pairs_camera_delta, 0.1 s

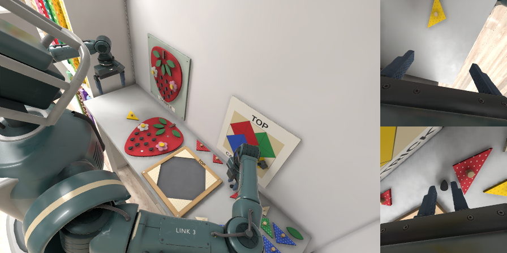R 178 237 806, -9 70 71, 35 69 -64, 29. L -384 -195 962, -10 71 70, -69 46 -56, 110. Base. Camera 742, 9 -71 -70

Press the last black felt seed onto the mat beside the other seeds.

R: position x=-1 y=+4 z=+3 rotation rx=+0.1 ry=+0.0 rz=-0.1 grip=-4 | L: position x=+0 y=+0 z=+0 | base forward=+0 left=+0 turn_left=+0.0
